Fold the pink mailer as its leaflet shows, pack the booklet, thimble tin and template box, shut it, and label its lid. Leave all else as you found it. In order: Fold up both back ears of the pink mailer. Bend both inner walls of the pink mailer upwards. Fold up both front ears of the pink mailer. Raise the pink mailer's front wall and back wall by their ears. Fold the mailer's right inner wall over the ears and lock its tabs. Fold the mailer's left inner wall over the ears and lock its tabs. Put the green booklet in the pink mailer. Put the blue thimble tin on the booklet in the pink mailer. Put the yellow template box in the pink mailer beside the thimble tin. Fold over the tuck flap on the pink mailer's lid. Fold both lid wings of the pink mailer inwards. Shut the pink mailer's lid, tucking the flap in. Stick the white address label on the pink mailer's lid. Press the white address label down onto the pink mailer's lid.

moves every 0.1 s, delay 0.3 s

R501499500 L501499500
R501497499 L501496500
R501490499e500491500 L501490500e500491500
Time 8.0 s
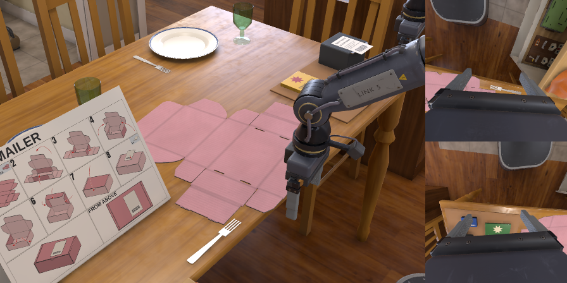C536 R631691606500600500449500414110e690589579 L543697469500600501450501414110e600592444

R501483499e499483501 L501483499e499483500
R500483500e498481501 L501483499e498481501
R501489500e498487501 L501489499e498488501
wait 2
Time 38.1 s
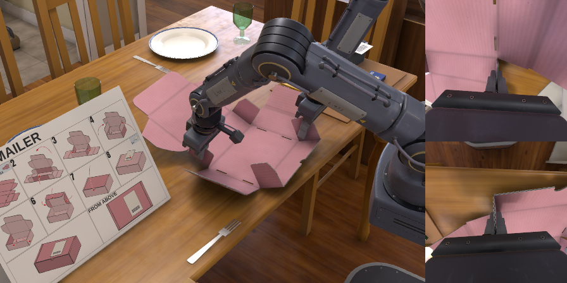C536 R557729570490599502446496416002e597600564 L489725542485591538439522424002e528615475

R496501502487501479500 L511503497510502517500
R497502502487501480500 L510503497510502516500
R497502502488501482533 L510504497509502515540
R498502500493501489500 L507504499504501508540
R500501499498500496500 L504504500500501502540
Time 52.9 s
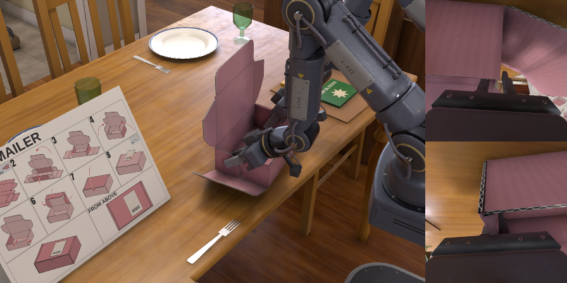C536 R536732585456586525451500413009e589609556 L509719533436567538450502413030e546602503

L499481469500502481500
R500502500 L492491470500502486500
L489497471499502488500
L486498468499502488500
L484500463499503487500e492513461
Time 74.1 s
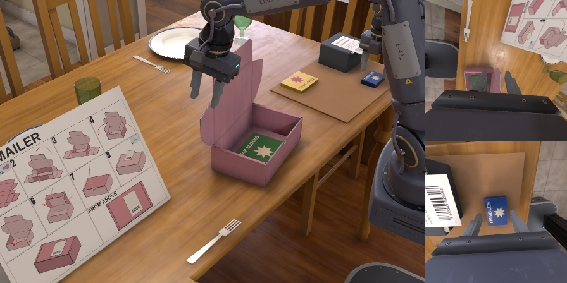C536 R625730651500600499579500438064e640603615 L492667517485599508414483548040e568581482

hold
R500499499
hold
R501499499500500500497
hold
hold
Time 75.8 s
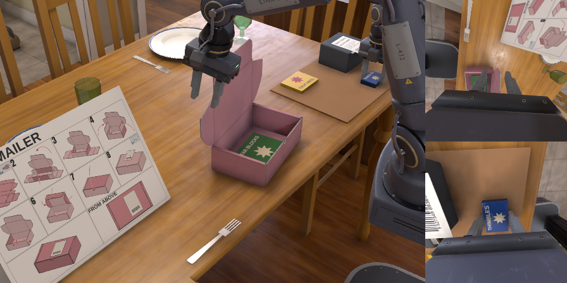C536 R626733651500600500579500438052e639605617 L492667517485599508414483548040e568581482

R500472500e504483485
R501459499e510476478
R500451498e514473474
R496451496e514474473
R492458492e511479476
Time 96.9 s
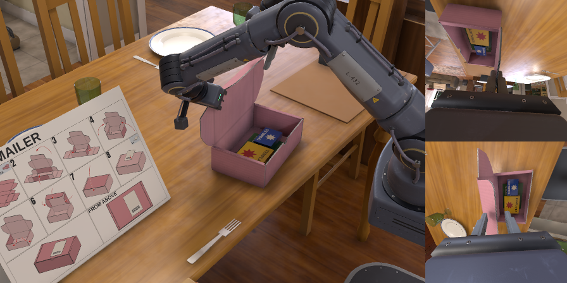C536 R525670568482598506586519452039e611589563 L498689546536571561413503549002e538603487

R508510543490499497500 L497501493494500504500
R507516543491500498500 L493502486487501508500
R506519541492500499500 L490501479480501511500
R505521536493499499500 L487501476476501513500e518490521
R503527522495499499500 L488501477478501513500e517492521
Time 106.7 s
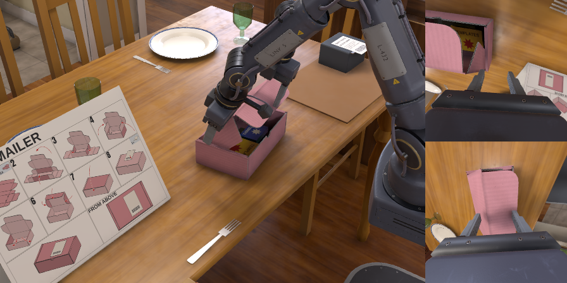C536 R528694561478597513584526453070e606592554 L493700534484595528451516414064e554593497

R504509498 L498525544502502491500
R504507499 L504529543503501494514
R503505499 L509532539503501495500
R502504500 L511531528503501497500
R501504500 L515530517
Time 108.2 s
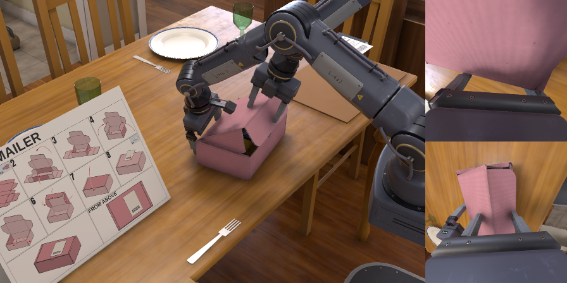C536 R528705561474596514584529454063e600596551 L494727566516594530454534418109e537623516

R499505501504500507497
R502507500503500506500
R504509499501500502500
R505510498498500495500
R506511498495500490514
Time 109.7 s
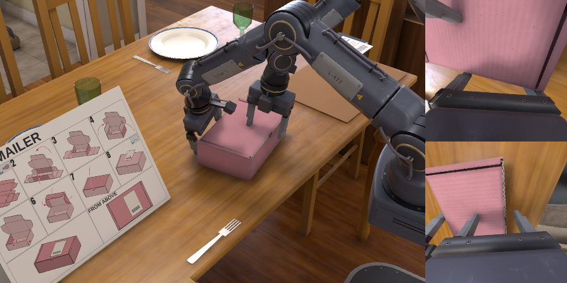C536 R531718559491599505587510452080e593604559 L494727566516594530454534418109e537623516

hold
R502489500 L497485498500499500492e504495501
R504476503499500499497 L494470495500499500479
R512468513496505500500e519480514 L492457490499499501500
R524471524492511500491e526477525 L492454481497499501472
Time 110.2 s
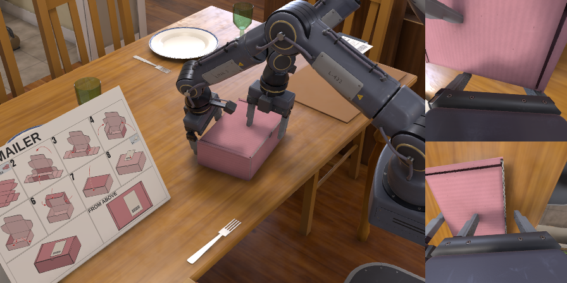C536 R531717559492600505587509452080e593604559 L493725565516594530455534418109e538623516

R535480535488517501500 L493456470495500503500
R542488540486520502486 L495462460493500504493
R546491544485523502500 L495464453492500504500
R546491544485524501494 L497465451491500504494
R546492544485523501500 L499466451491500505500
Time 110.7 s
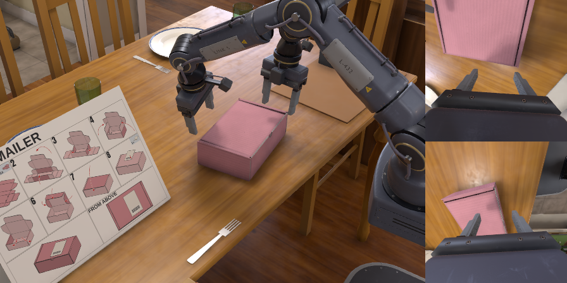C536 R544704573490599491574501433066e608593574 L489703553512596524454527415075e544608509

R545491545485523501495 L502465451491500505495
R544492544485523501500e540498528 L506466451491500504500
R543492543484524501496e537500523 L508467452492500504497
R541494541483525502500e532503521 L508473459493500503500
R539496540483526502496 L507479468495500502500
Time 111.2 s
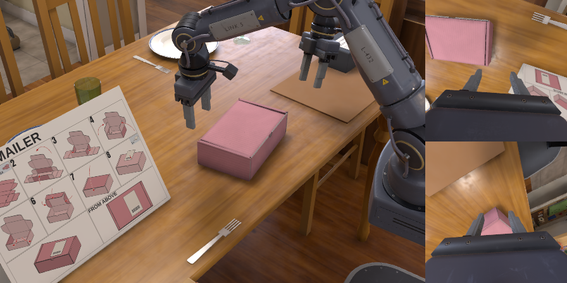C536 R568700597479593470540481410055e631589594 L489685527504600509453510412064e554593498

R536498538482528502500 L505486478496500502500
R534498537481529502500 L504490486
R532500535481530502500 L502495494
R531501536480531502496 L501499497499500500500
R530502535479531502500
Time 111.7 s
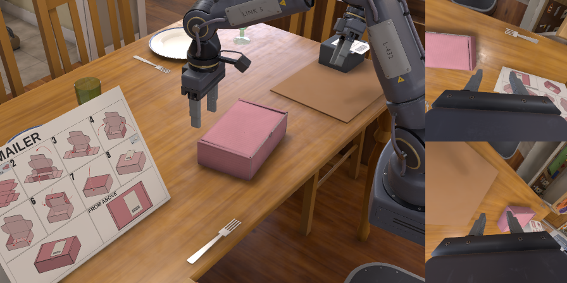C536 R588698618457580458496451413047e646592604 L492675512500600501453501412061e562586491

R531502536479532502500
R532502536479532502500
R530501535480531502495
R531502537480532502500 L500499499
R531502537480532502500
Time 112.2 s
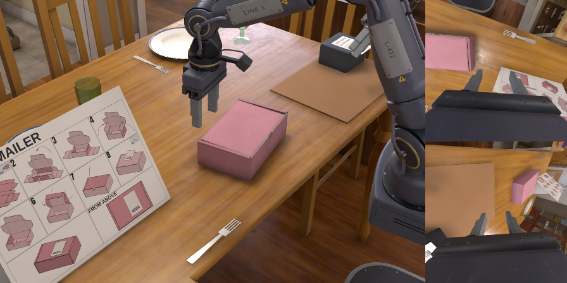C536 R604699637430562463457423452043e654599614 L492675512500600500453500412061e562586491

R533502538479532502500
R532502537480531502497e510515512
R527502532483526502500
R521502524487521502500
R515501516492514501500
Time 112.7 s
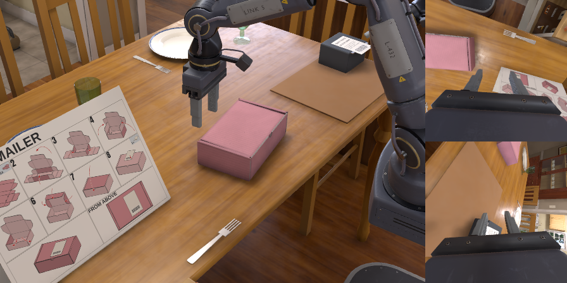C536 R621700658414550489449415514035e661607621 L492675512500600500453500412061e562586491

R509500509495509500500
R504500504
hold
R500499499
hold
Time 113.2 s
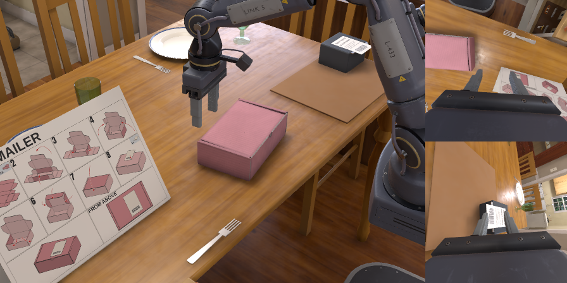C536 R628701667412548503457418538035e664610623 L492675512500600500453500412061e562586491

hold
hold
R499499498
R499499497 L500500498
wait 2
R500499499 L500499499
hold
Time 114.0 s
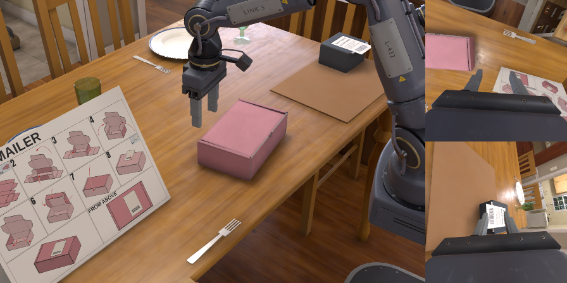C536 R628701666412548503457418538035e664609623 L492675511500600500453500412061e562586491

R500505500
R500517501
R497524504
R491524507
R487516508
R485507508 L500500498
R488501506
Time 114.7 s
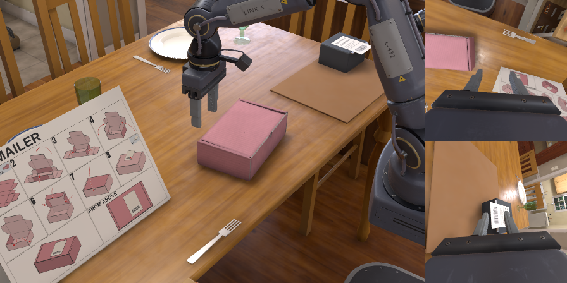C536 R626709668412548502457418538035e663616627 L492675512500600500453500412061e561586491

R492499504
R496499502
hold
hold
R500499499500500500465
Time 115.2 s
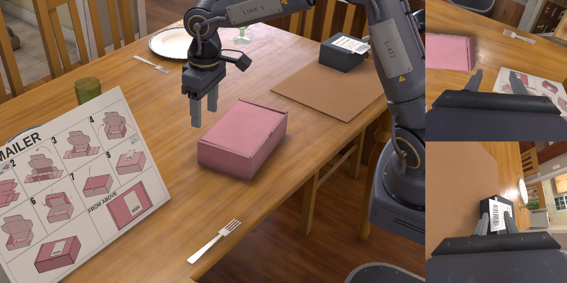C536 R620712672412548502457418538035e661619629 L492675511500600500453500412061e561586491

hold
hold
hold
hold
hold
hold
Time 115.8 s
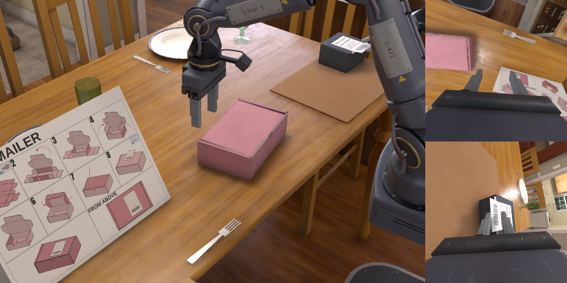C536 R620712672412548502457418538008e661619629 L492675511500600500453500412061e561586491

R502504497499500499500
hold
hold
R501492498
R500479498
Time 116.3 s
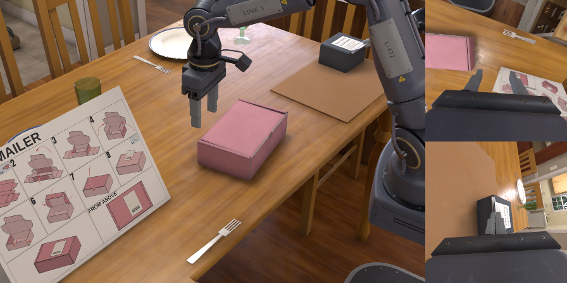C536 R620711672411546503458417537000e661619629 L492675511500600500453500412061e561586491

R499463499
R496456500
R489459497
R480466492499499499500
R467476485498498498500e486479482
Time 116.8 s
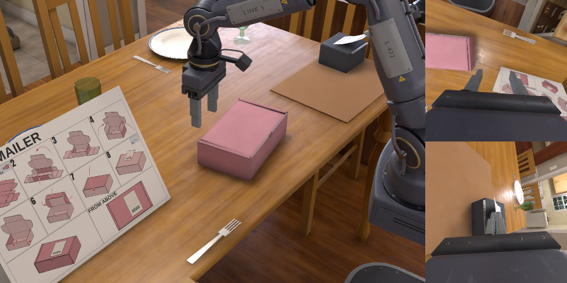C536 R619698672412547503457418538000e661610623 L492675511500600500453500412061e562586491

R457485480498498498500
R449490475498498498500
R448493474498498497500
R445493473498498497500
R445494473498498497500
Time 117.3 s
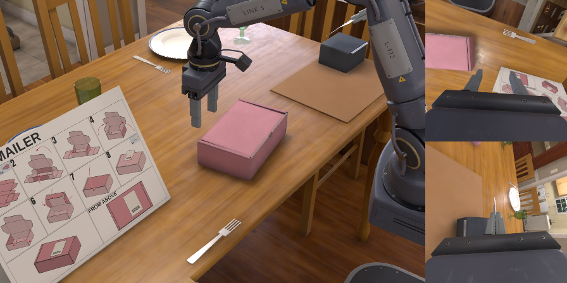C536 R600687665413550499453421539000e655599614 L492675511500600500453500412061e561586491

R446494474498498498500
R445494473498497498500
R446494474498497497500
R447494474498498497500
R448494470498498498500
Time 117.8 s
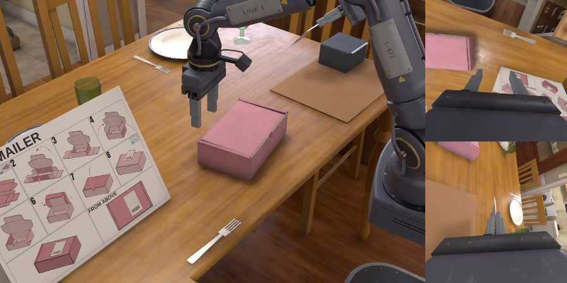C536 R570684651416554493448425540000e646595608 L492675511500600500453500412061e562586491

R453496468499498498500
R458498463499498497500e476498488
R464499458498498497500e478498487
R470501452498497498500e482497487
R475503447498497498500e485497488
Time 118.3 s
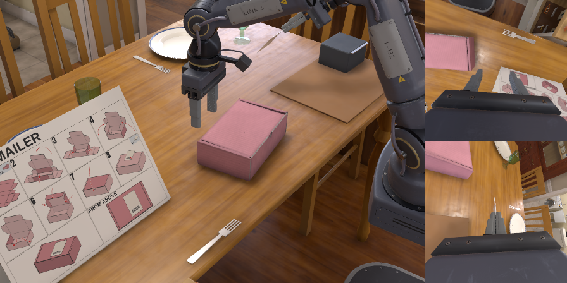C536 R544682634420558488442429540000e634594604 L492675511500600500453500412061e562586491

R478505443499497497500
R481506441499497497500
R482506441498497498500
R482506443498498498500
R482506443499498498500
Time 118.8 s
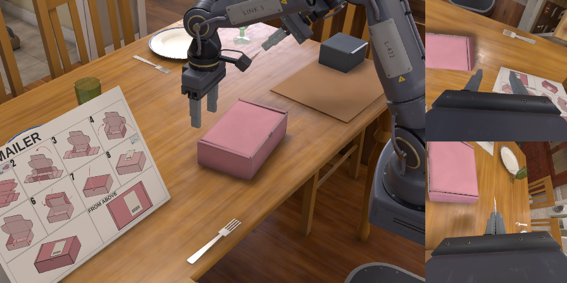C536 R530685606424562482436433539000e626592597 L492675511500600500453500412061e562586491

R483506442499497497500
R486505451499497498500
R489503461499498499500e484503488
R493502475499499499500e489502490
R496500484e493502494
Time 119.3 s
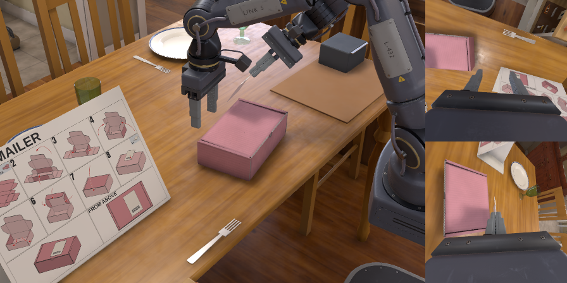C536 R520688576427565477432437537000e617594591 L492675511500600500453500412061e562586491

R499500493
hold
hold
hold
hold
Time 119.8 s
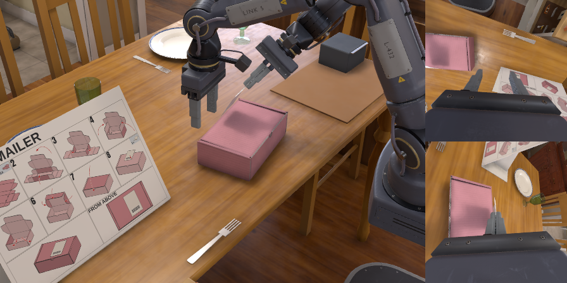C536 R518689569428565475431438537000e614594588 L492675511500600500453500412061e562586491

R502500501
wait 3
R503508500
R505516499
R506517498499500500500
R506513496
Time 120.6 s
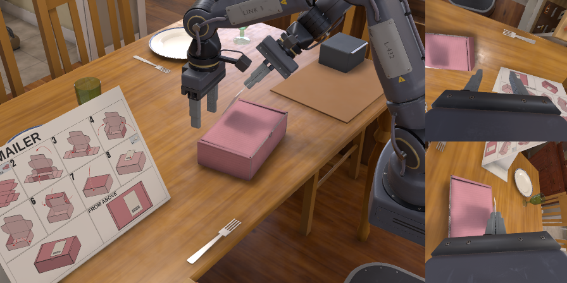C536 R518689569428565475431438537000e614595589 L492675511500600500453500412061e562586491

R509511495
R512512493
R513515493
R513517493
R511518494
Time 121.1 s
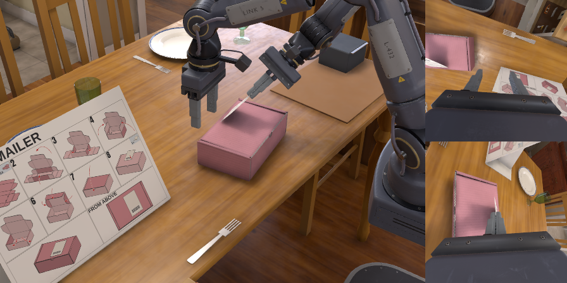C536 R521697568428565475431438538000e610596587 L492675511500600500453500412061e562586491

R509518495
R507517497
R505516498
R504512499
R502508499500501500514
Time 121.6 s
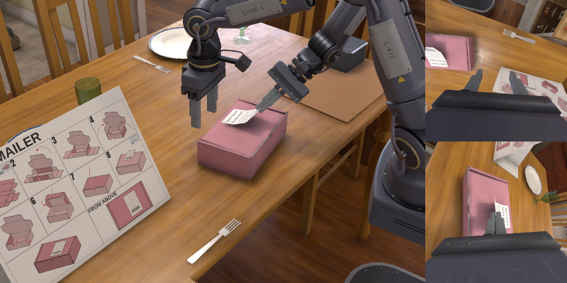C536 R527707565428565475431438538000e603599580 L492675511500600500453500412061e562586491

R502504499
hold
hold
hold
hold
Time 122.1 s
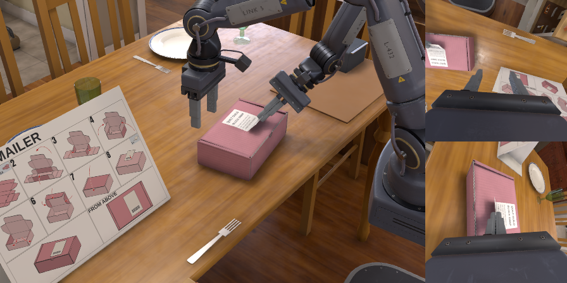C536 R527712564428565476431438538000e600601579 L492675511500600500453500412061e562586491

R502498499500500499500
R509492495499500496500
R515486491497500493520
R511490493497500492500
R502498498498500491500e512504529
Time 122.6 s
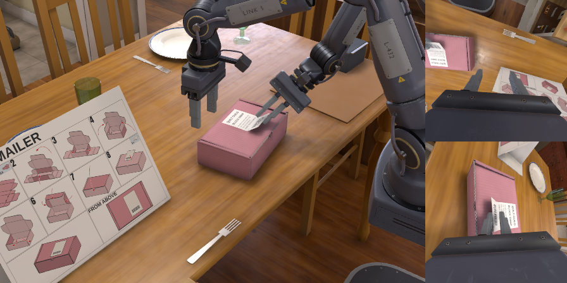C536 R528711564429566475430439538014e602600579 L492675511500600500453500412061e562586491

R497503500499500490500e511517546
R495502502500501491500
R495501502500501492500
R495497503499502493500e512542553
R495496503499502492522e505534534
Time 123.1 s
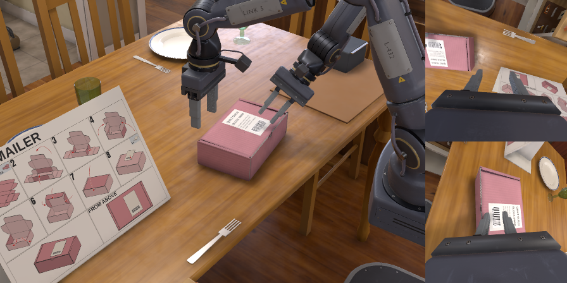C536 R530709562441576473421453541034e610604598 L492675511500600500453500412061e561586491

R489500504499502484500e490530515
R481504505498503473522
R480507503497503470500
R483509503498503473500
R490511503499502482500
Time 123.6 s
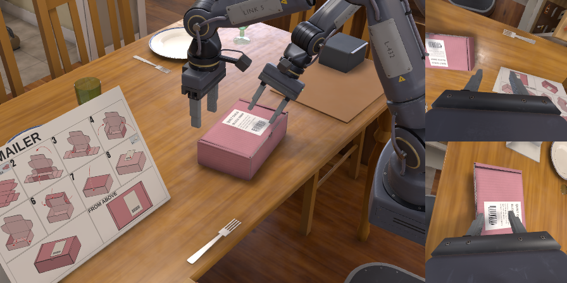C536 R525709564458587475415472545063e608623613 L492675511500600500453500412061e562586491

R497512501500501492500
R501510501
R501507501
R501506501
hold
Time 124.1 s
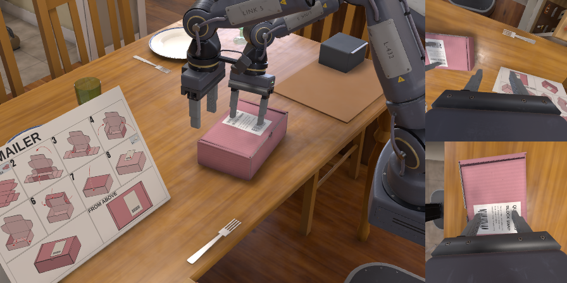C536 R519715565489595472412504548070e595634607 L492675511500600500453500412061e562586490

R502502501
R502496501500500499460
R501493501500500499460
R501494500499500500460
hold
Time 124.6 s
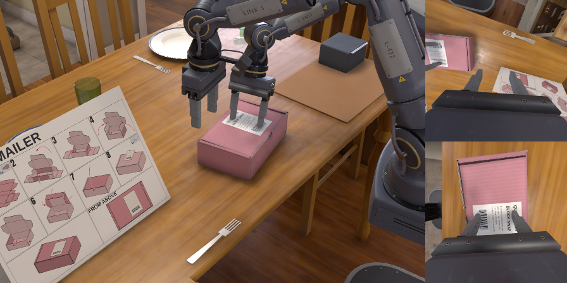C536 R519715565488596473412502548070e596633607 L492675511500600500453500412061e561586491

R501499501500500500464
hold
hold
hold
hold
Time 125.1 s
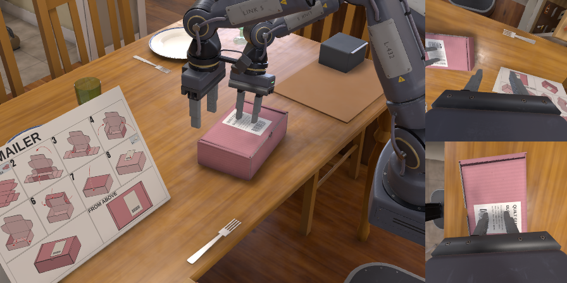C536 R519713566489595473412503548030e596633607 L492675511500600500453500412061e562586490

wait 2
R501501500
R501504500
R502507500
R502507500
R501505499
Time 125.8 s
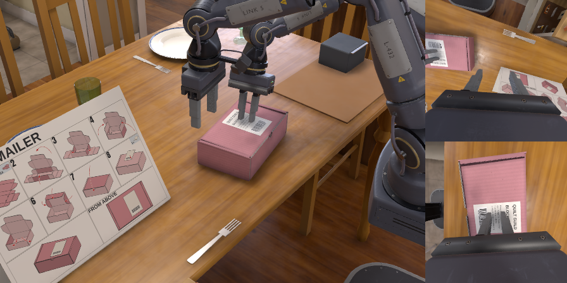C536 R519714566489595473412503548020e596634607 L492675511500600500453500412061e562586490

hold
hold
R501491500500500500506
R504478500500500500518
R513467503
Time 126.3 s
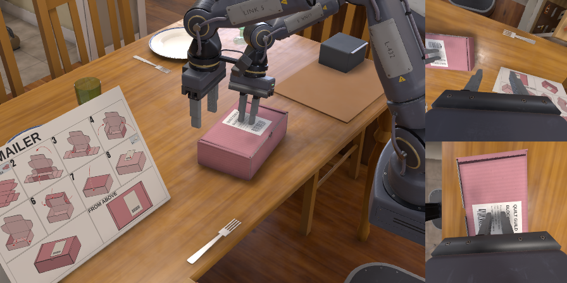C536 R519715566488596473412503548020e596634607 L492675511500600500453500412061e561586491

R526466507500500500529
R537470510
R545475512500500499528
R548477513
R547478514499500500507e544474512
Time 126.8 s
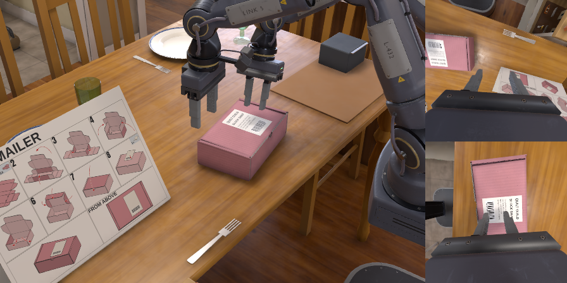C536 R528701568488596473412502548047e606623611 L492675511500600500453500412061e562586490

R540481511
R531485509
R521489506
R513494503
R507497501
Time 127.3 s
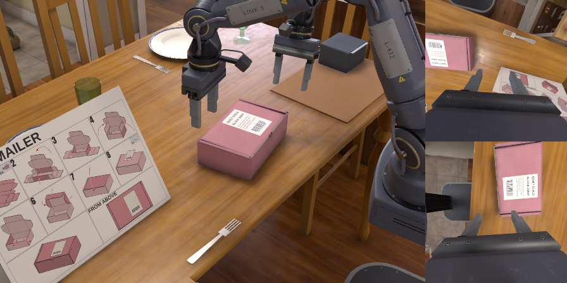C536 R550691575488595473412502548068e627611617 L492675511500600500453500412061e562586490

R503499500500500499503
hold
hold
hold
hold
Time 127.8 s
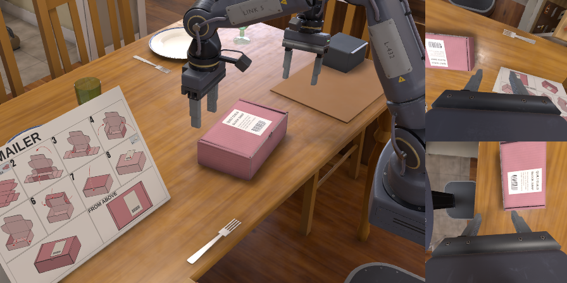C536 R553690576489595472412504548068e630609617 L492675511500600500453500412061e562586491

hold
hold
hold
R500499499
hold
R501499499
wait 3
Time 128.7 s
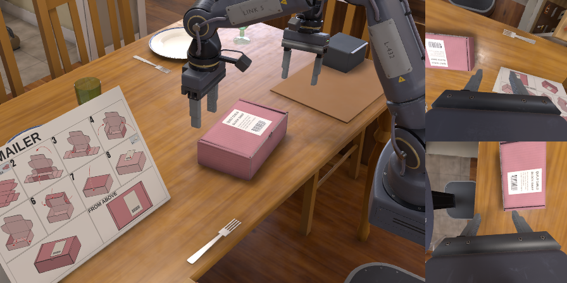C536 R553690576489595472412504548071e630609617 L492675511500600500453500412061e562586491

hold
hold
hold
hold
hold
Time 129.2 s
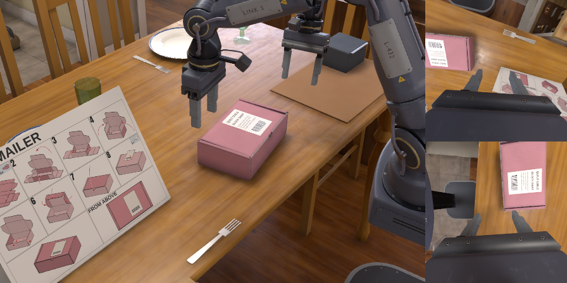C536 R553689576489595472412504548071e630609617 L492675511500600500453500412061e562586491

hold
hold
hold
hold
hold
